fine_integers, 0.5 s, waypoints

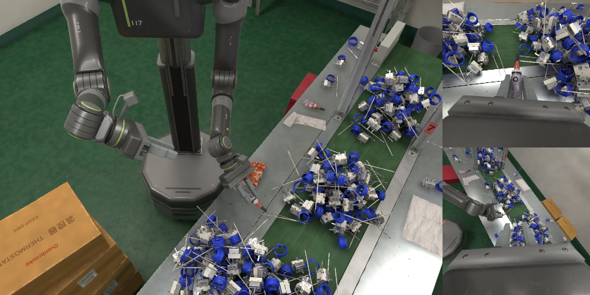R 627 88 477, -6 79 -60, 83 38 41, 25. L 545 314 105, 56 53 -63, 68 -73 -1, 25. Camera 1117 220 1158, -60 -1 -80, -2 100 0
62653,8758,47666,-11228,-21867,-10378,2549,54476,31436,10515,-24033,-9400,-11346,2454

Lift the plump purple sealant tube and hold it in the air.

62740,8787,47643,-11238,-21869,-10373,2549,56448,27600,21725,-27263,-1756,-13362,2183
